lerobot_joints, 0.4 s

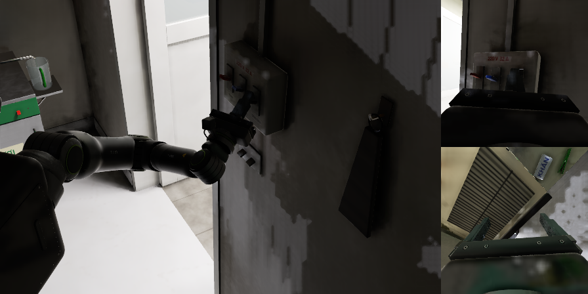R joints 48 11 68 13 -115 8, 641 -233 1099, 0 0 -100, 0 -100 0, 110. L joints 5 55 124 -56 -92 64, 426 578 1411, 26 86 43, 96 -29 0, 0. Torso joints 916. Camera 651 -475 2083, -22 76 -61, 96 27 0
{"right_j1.pos": 48.2, "right_j2.pos": 11.1, "right_j3.pos": 67.6, "right_j4.pos": 13.4, "right_j5.pos": -114.6, "right_j6.pos": 8.1, "right_grip.pos": 100, "left_j1.pos": 5.3, "left_j2.pos": 55.1, "left_j3.pos": 123.9, "left_j4.pos": -56.4, "left_j5.pos": -92.3, "left_j6.pos": 63.5, "left_grip.pos": 0, "t1.pos": 916.0}

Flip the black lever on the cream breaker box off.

{"right_j1.pos": 48.5, "right_j2.pos": 11.0, "right_j3.pos": 67.1, "right_j4.pos": 13.2, "right_j5.pos": -114.4, "right_j6.pos": 8.1, "right_grip.pos": 100, "left_j1.pos": 3.7, "left_j2.pos": 52.0, "left_j3.pos": 122.3, "left_j4.pos": -59.0, "left_j5.pos": -90.1, "left_j6.pos": 65.2, "left_grip.pos": 0, "t1.pos": 915.8}
